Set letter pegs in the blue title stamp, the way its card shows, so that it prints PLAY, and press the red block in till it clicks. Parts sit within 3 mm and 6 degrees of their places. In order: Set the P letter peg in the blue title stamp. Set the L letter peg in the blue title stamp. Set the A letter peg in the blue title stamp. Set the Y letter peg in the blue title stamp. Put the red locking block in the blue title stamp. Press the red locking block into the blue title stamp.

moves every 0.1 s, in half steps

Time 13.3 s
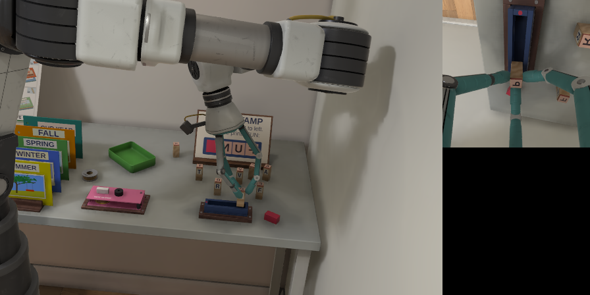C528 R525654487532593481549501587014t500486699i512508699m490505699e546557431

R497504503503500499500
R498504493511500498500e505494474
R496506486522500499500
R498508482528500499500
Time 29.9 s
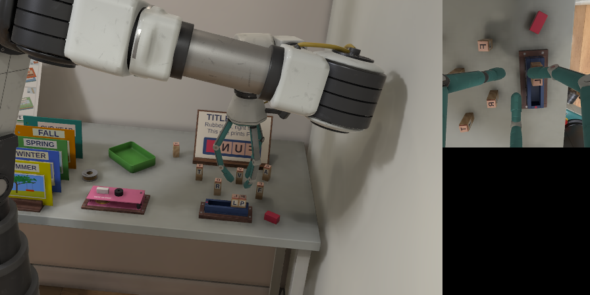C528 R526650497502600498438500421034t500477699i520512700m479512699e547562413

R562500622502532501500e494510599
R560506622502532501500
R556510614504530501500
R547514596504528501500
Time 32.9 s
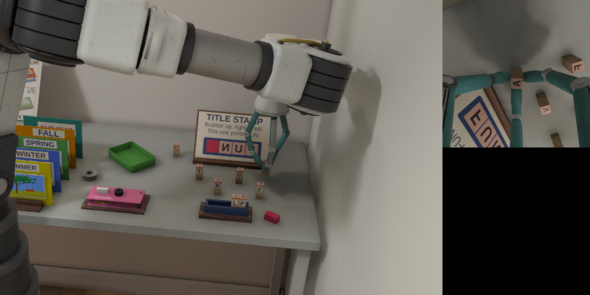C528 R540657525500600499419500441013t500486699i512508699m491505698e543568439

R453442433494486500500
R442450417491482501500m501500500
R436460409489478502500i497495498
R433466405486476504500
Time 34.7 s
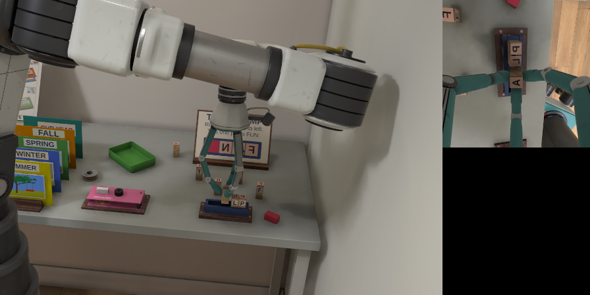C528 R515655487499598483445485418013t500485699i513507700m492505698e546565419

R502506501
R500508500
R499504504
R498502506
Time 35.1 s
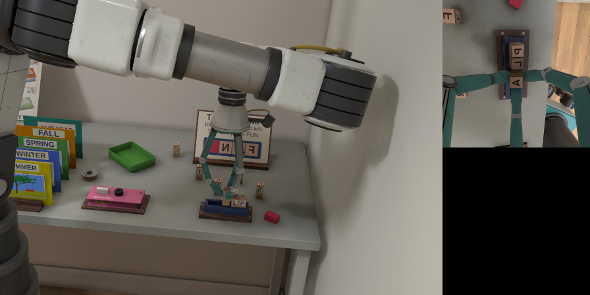C528 R515656487500598483445485418013t500485699i513507700m492505698e546565419

R498500506
R499502502501500498500
R498504495511500498500
R498506489520500498500
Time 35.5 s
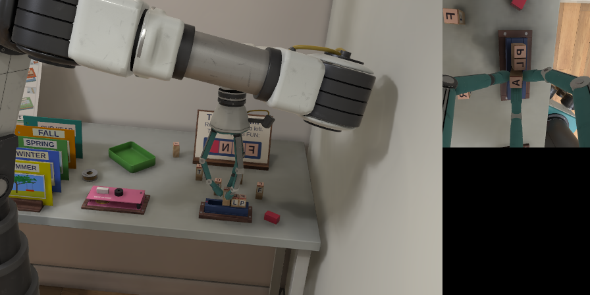C528 R515657488500599484445487417013t500485699i513507700m492505698e546566419

R498510482528500499500
R499514483528500499500
R500512487520500498500
R503508492511500499500
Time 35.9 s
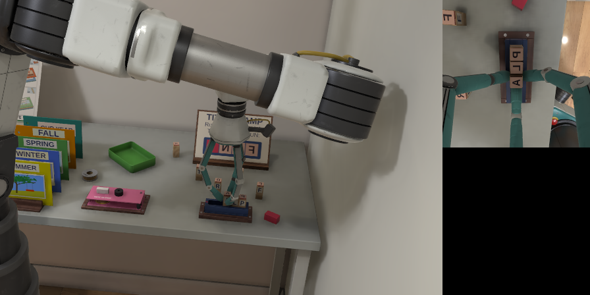C528 R516659487501600498445499416013t500485699i513507700m492505698e546565408

hold
Ri495494498m501499499
hold
hold
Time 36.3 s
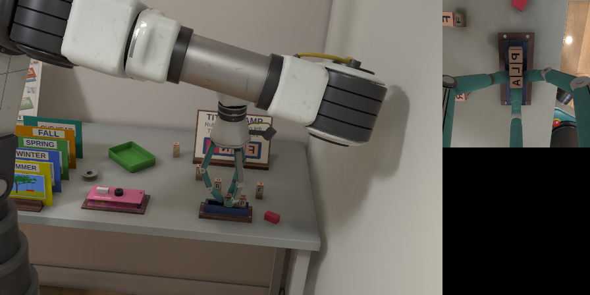C528 R516660486501600500445501416013t500485699i513507700m492505698e546564406

Rt500503499i497496499m499500500
R498498499t500501500i499499500m499500500
Rt500499500i501500500
Rt500499500i501500500m500501500
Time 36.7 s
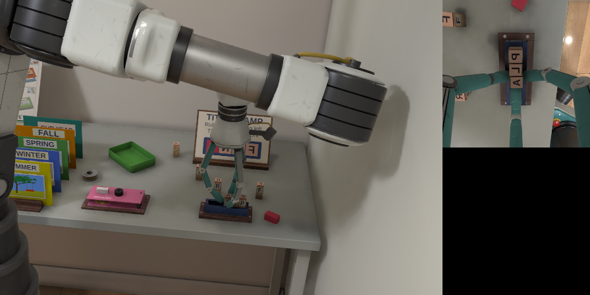C528 R516660486501600500445501416015t500484700i514508700m491505698e546564406

Rt500498500i502501500m499501500
Rt500498500i502501500m498502500
Rt500495500i504502500m494503501
Rt500493500i506503500m491505501
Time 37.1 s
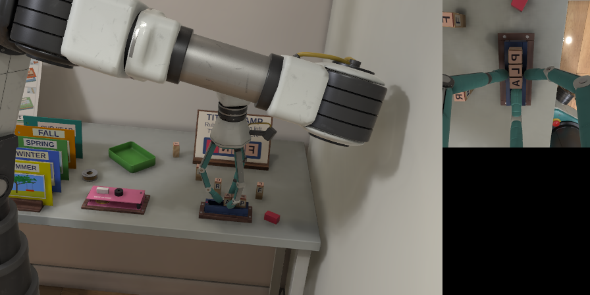C528 R516660486501600500445501416024t500480700i517510700m487508698e546564406

Rt500495500m492505501
Rm494503501
R497496501
R494478500501496498500i500500499
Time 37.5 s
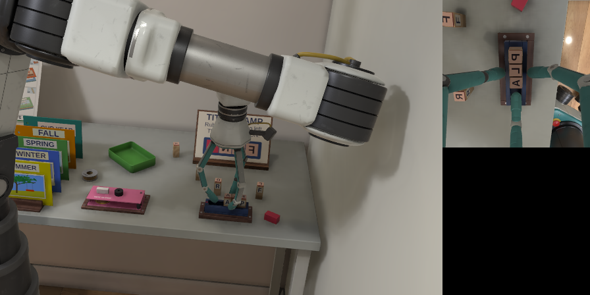C528 R516660486501600500445501416034t500476700i521512700m480511700e546564406

R487454500499490497500
R469436511497476497500
R445432526492460497500e506484557
R424446550489442496500
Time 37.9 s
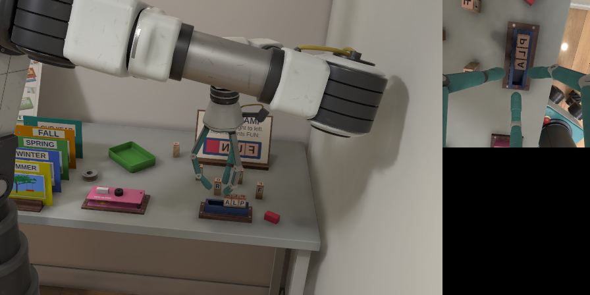C528 R511650489503600498459500409034t500476700i521512699m480511700e547562409

R410462573485426495500
R406480590482418496500
R408490602480414497500
R415500608479414499500
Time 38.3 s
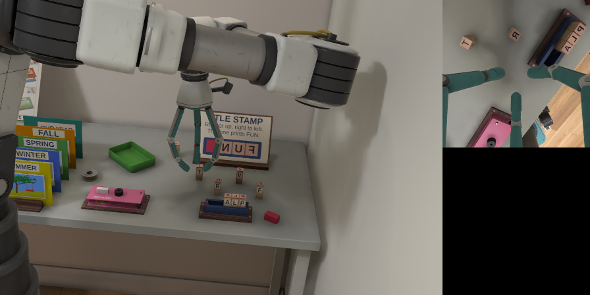C528 R496647503507599490504490401034t500476700i521512699m480511700e544564436

R420504612478414501500
R427508617480414504500
R432510620479414506500
R437512622478414507500
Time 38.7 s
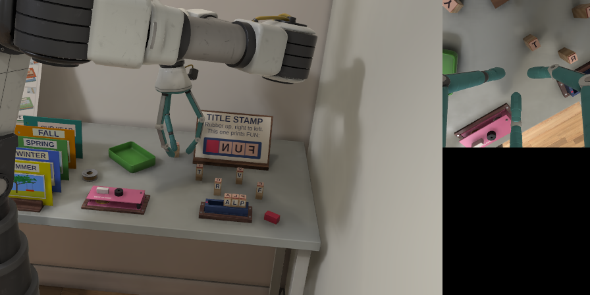C528 R485649522512598482550478416034t500476700i521512699m480511700e533566463

R443514624477414507500
R454514622476416509500
R467516616477420511500
R484520598480432510500
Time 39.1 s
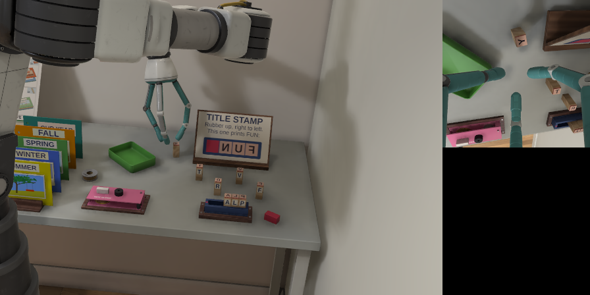C528 R479651539516596475580473447034t500476700i521512699m480511700e516565485

R498522575484446509500
R504516546492466506500
R503508522497482503500
hold
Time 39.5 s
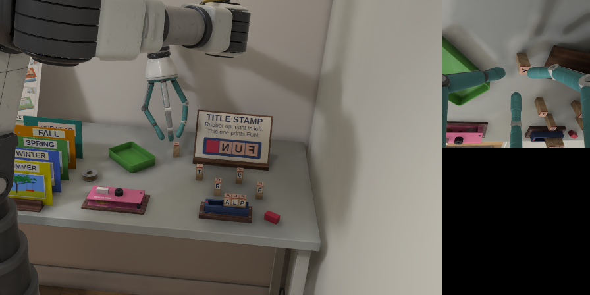C528 R479654549518594472592473470034t500476700i521512699m480511700e507566492

hold
hold
hold
R509504499t500502500i499499500m502499500
R517512499t500506498i494496498m507496498
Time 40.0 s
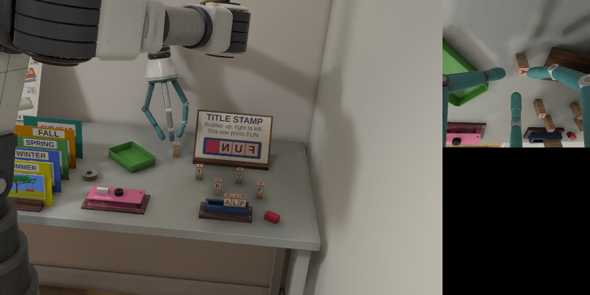C528 R480655549519594473592473471032t500478700i520511699m481511700e507566492

R522524499t500502500i499499500m501499500
R520532498i500500501
R511534499t500498501m497502501
R504530499
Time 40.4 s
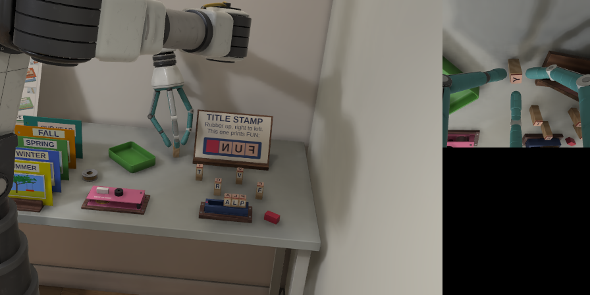C528 R483660549518594472592473471030t500479700i519511700m481510699e507568491

R498520499
hold
hold
R498498499
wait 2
Rt500505500i495498500m504498500
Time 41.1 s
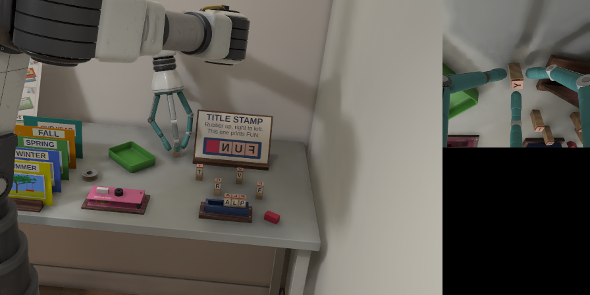C528 R483662549519594473592473471030t500479700i519510700m481511700e507569491

hold
Rt500505500i495497500m504498500
Rt500504500i496497500m504497500
Rt500503499i496497499m504498499
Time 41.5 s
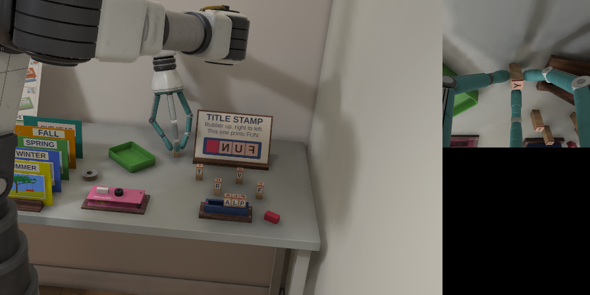C528 R483662549518594473592473471020t500484700i514508700m485508699e507569491

Rt500505498i493496497m506496498
R494488500t500505498i493495497
R489470501t500506498i493494497m505497498
R483446501i494494498m504498499
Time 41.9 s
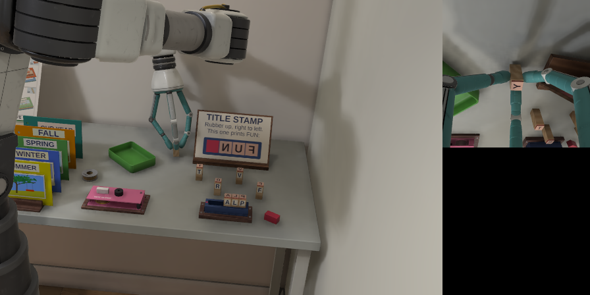C528 R483661549519594473592473471014t500485699i512508699m490505698e507569491

R477428500t500504499i496495498m502500499
R484418490501502498500
R498414474501506498500i496494498
R519430445504520499500m502499500
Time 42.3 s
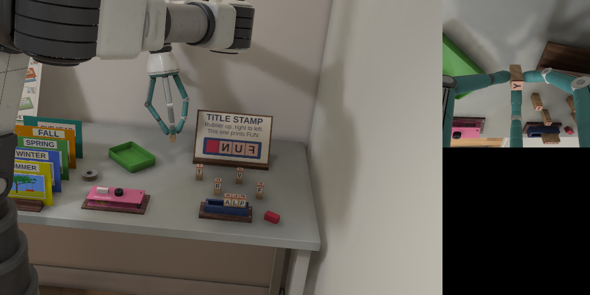C528 R480649548519594473591473470014t500485699i512508699m490506698e509563491

R538454418512538502500
R554480396518558502500
R561494383521576505500
R562504380521590507500
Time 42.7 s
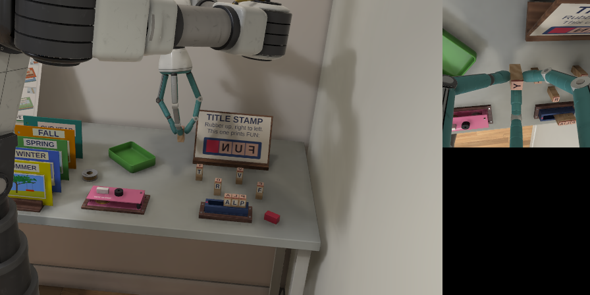C528 R488643534511597478579478443014t500485699i512508699m490506699e527561474

R562510380520598509500
R561512381516600510500t500505499i495494498
R560514381513600513500
R560514381509600516500
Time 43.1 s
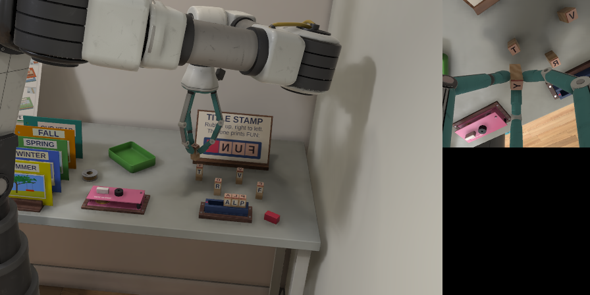C528 R496645517497599486544489411014t500485699i512508699m490506699e542565445

R560516381506600519500
R561518383501600522500e522492307
R558522387499598523500e507482319
R550524403497588522500
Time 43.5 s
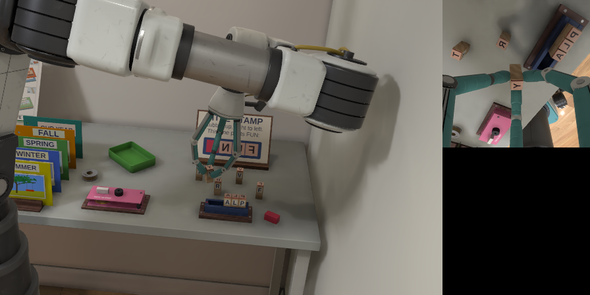C528 R506649496479598497482493402014t500485699i512508699m490506699e546564413

R538530424495570520500
R526526450495548513500
R513518475497526508500
hold
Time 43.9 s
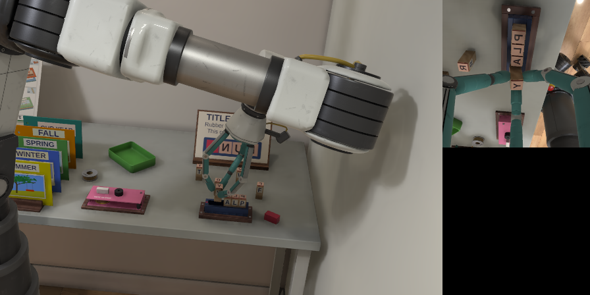C528 R511654486470595504452489413014t500485699i512508699m490506699e545563398

hold
hold
hold
R496500499506500496500
R497502497510500491500
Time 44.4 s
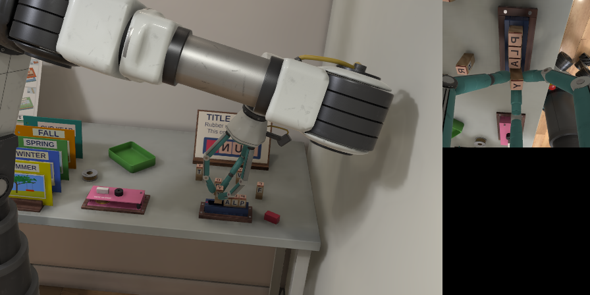C528 R512654486470595505451489413014t500485699i512508699m490506699e545563397

R495504496510500491500
R497506497
R497504497
R498502493
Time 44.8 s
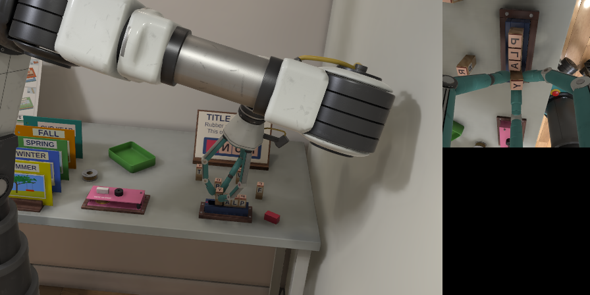C528 R512655486474596509451494413014t500485699i512508699m490506699e544562395

R496502492
R497504497
R498506506489500501500i496494498m500499499
R498508512478500501500
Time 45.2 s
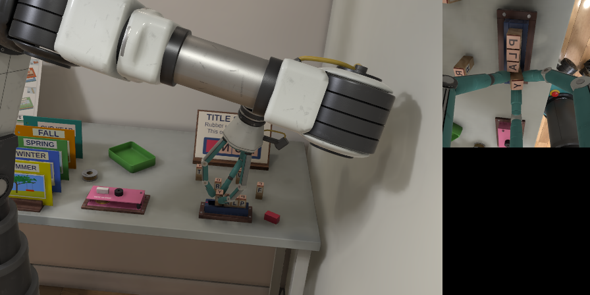C528 R512656485474596508451494413014t500485699i513507699m490506698e544562395

R499510516472500501500
R501514517472500501500m501499500
R502512511481500500500
R502508505
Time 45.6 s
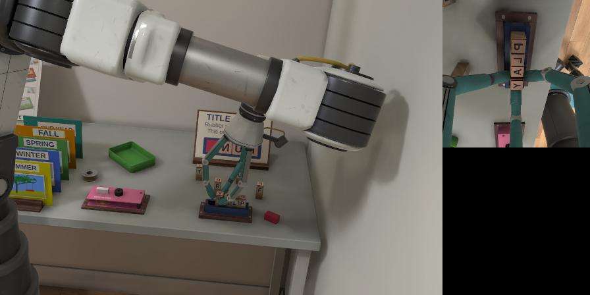C528 R512658486473596495451482415015t500485699i513507699m490506698e546566406

hold
R500500500498500499500
hold
hold
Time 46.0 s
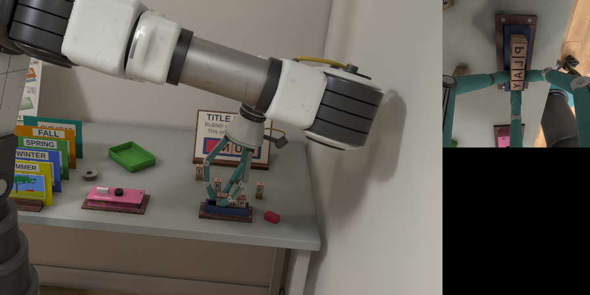C528 R512659487473596492451479416015t500485699i513507699m490506698e546567408

hold
Rt500504499i497496499
R498498499t500501500i499499500m501500500
Rt500499500i501500500m499500500
Rt500499500i501500500m499501500
Rt500498500i502500500m498501500
Rt500497500i502501500m497501500
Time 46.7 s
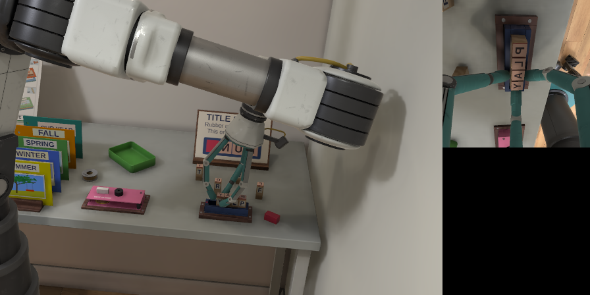C528 R512659487473596492451479416019t500483700i514509700m488507699e546567408

Rt500494500i505502500m494503500
Rt500492500i506503500m493504501
Rt500492500m494504501
Rt500497500
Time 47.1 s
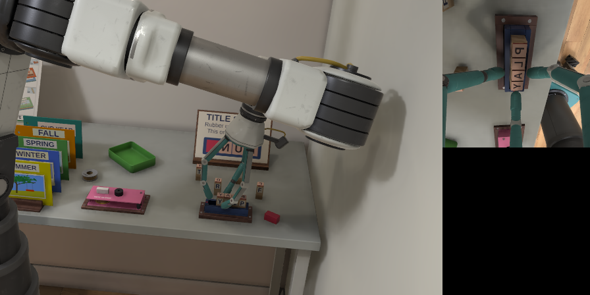C528 R513659487473596492451479416035t500474699i520512700m481511699e546567408

R498494499t500501500
R503476499501496498500m499501500
R509456499500492494500
R527450496499484483500
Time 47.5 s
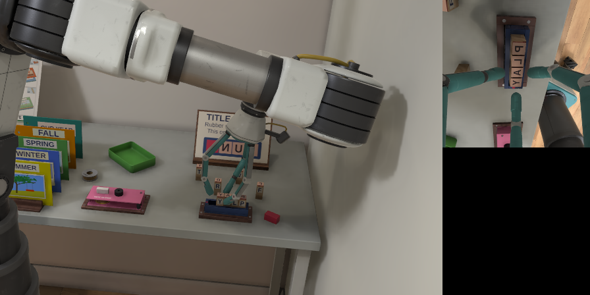C528 R514656487475596491453480414035t500476699i521512700m479512699e546566407

R544458494499474472500
R555472493495462460500
R561484493491454453500
R563492494488448449500
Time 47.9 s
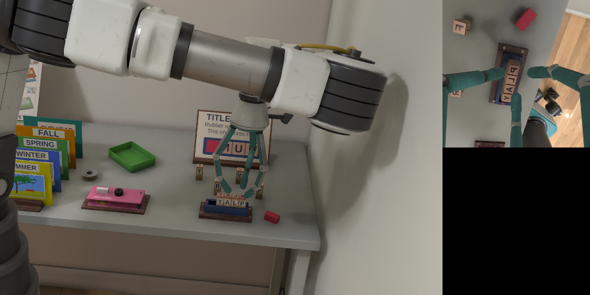C528 R525652485499599486468486406035t500476699i521512700m479512699e547562410

R563498494484446448500
R564506492480446447500
R561514495477450450500e501494553
R546530495479458457500
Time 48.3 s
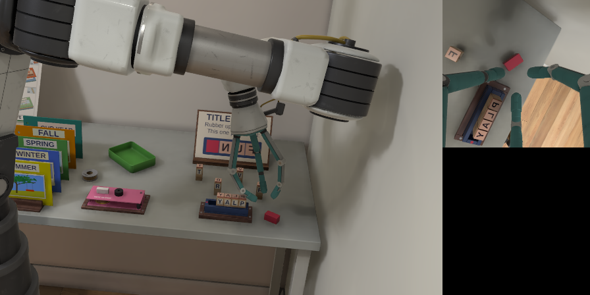C528 R538653484532593480493481402035t500476699i521512700m479512699e547561418

R532538498482468466500
R515534499488480479500
hold
hold
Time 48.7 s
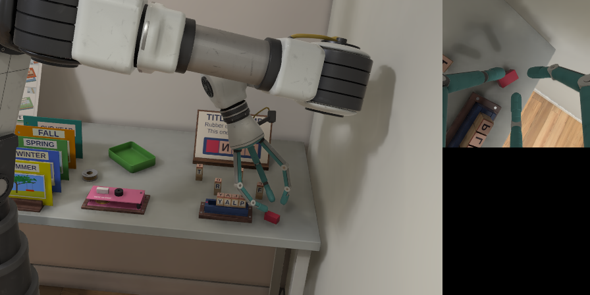C528 R542658483545587478501475403035t500476699i521512700m479512699e546563425

hold
hold
R498514499t500502500i498499500m502499500
R498530499t500504499i494497498m505497499
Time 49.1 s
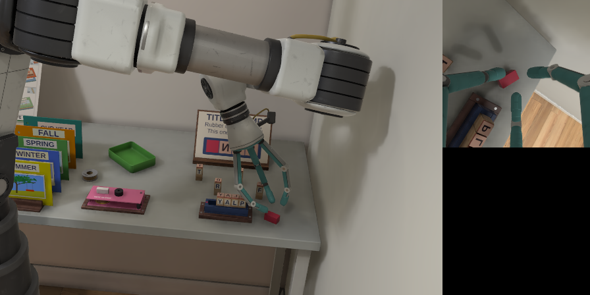C528 R542659483545587478501475403032t500477699i520511700m480511699e546563425

R498540499t500502500i498499500m502499500
R498538499
R496526499
hold
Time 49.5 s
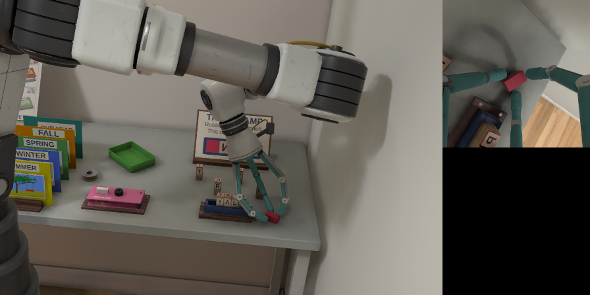C528 R542665483545587478501475403029t500479699i518511700m482510699e545566426

hold
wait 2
Rt500505500i495497500m504498500
hold
Rt500505500i495497500m504498500
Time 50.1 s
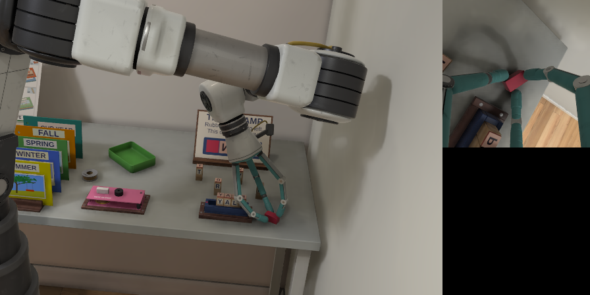C528 R542666483545587478501475403022t500483699i515508700m485509699e545566426

Rt500504500i497498500m504498500
Rt500503499i495497498m504498499
Ri494497497m504497498
R498486499499498502500
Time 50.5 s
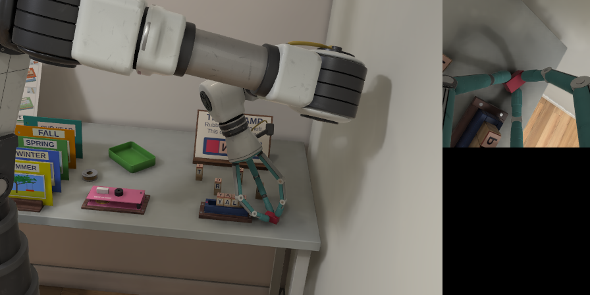C528 R542665483545587478501475403016t500485699i512507699m487508699e545566426

R498464499496496505500t500503499i497498499
R492436504489488513500i497498500
R480414508481476525500t500504499
R459412520471462541500i499499500
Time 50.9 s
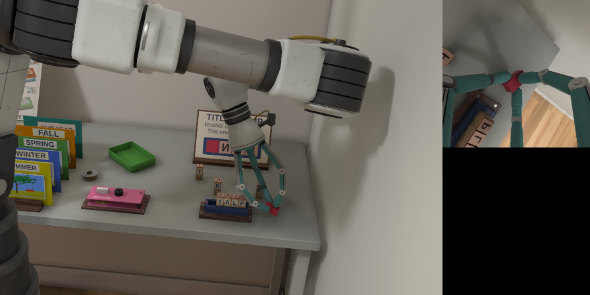C528 R541658484541588476509470405013t500485699i508505698m487508699e546563425

R432424532462448555500
R412446542460438567500
R397466547462434574500
R391482547469432578500
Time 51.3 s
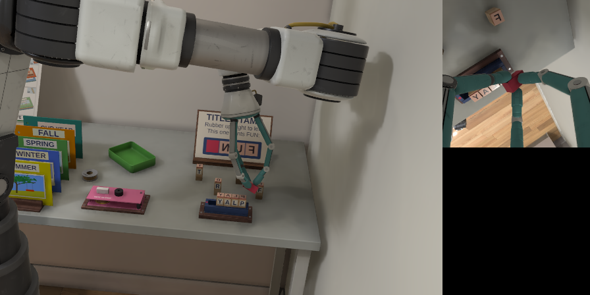C528 R527648489518592467549462422013t500486699i508505698m487509699e546560433

R389494547477432581500
R389506547484432583500t500503499m503496499
R391520547490434585500
R404542541496436587500
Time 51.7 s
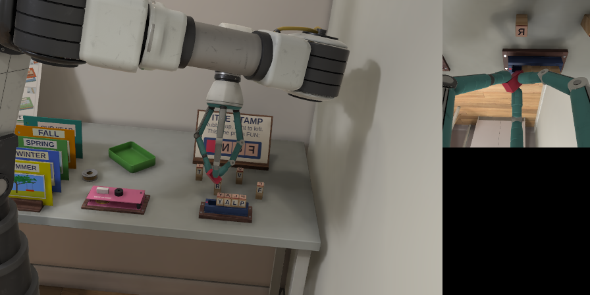C528 R507648496490590457587487453013t500486699i508505698m487508699e542566444

R427568534502438587500
R454578522509446579500
R477574511512458565500
R490554503510472546500
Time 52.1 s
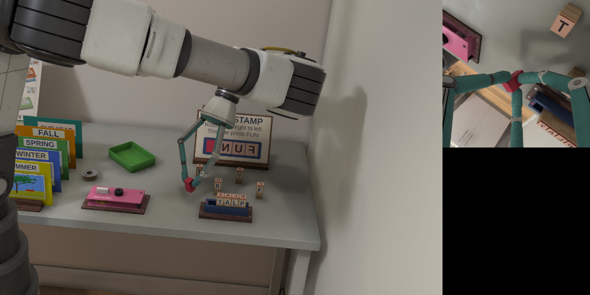C528 R496659500465580451594530482013t500486699i508505698m487508699e536578451

R496536499
R496520499
R498510499
Ri499499499m502495499
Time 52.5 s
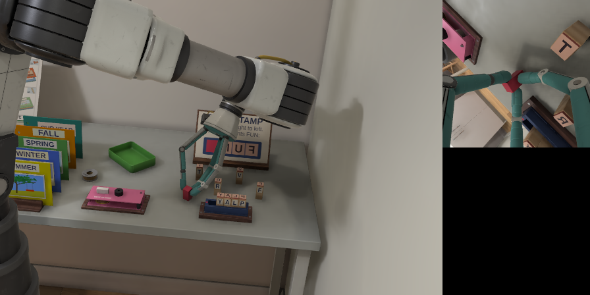C528 R495664500460577451591541489013t500486699i508505698m487508699e534581451

hold
hold
Rt500502499m503497499
Rt500501500m501499500
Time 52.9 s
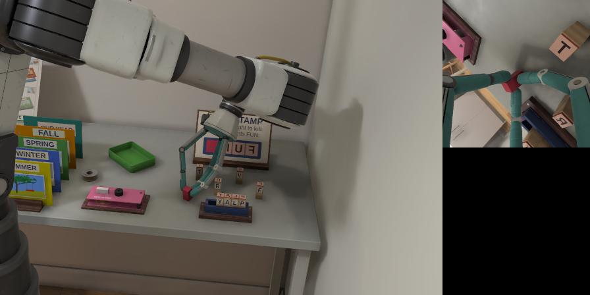C528 R495664501460577451591540489013t500485699i507504697m487508699e534581451

Rt500499500i501501500m500501500
Rt500499500i502501500m499501500
Rt500498500m498501500
Rt500498500i503502500m497501500
